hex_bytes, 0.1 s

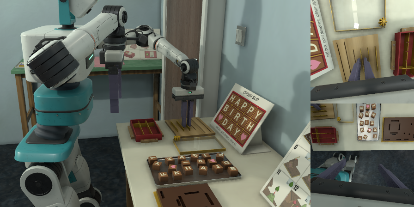R -118 318 935, 0 100 0, 5 0 -100, 128. L 147 537 1288, 0 100 0, -97 0 -26, 14. Base. Camera 562, 0 33 95, 100 -2 0

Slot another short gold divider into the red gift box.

8008008008008008000007FF800806800800800FFF800800800
